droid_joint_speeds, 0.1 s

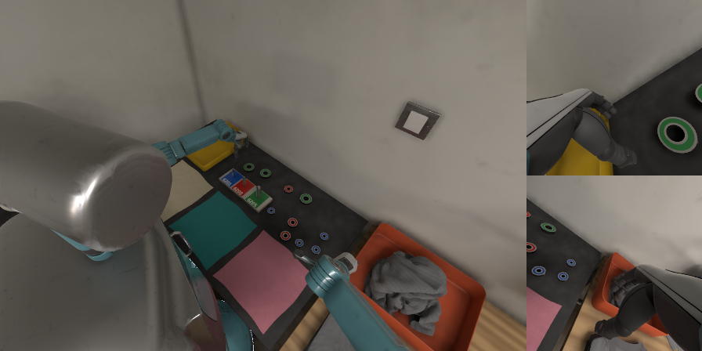R joints 101 43 -119 120 -140 64 -84, 470 -170 177, 0 0 -100, 100 0 0, 60, tips 15 9 124, 21 84 125, 4 84 125. L joints 35 43 -20 58 32 -50 25, 555 540 59, 0 0 -100, -88 -47 0, 75, tips 15 -2 125, 21 -91 125, 4 -92 125. Torso joints 378. Base. Camera 156 -252 903, 36 54 -76, 84 -55 1

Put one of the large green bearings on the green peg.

[0.00, 0.00, 0.00, 0.00, 0.00, 0.00, 0.00, 0.38, 0.000, 0.000, 0.000, 0.000, 0.000, 0.000, 0.000, 0.000, 0.000, -0.16, -0.08, 0.01, 0.43, -0.38, -0.28, 0.56, 0.28, 0.000, 0.000, 0.000, 0.000, 0.000, 0.000, 0.000, 0.000, 0.000, 0.000, 0.000, 0.000, 0.00]
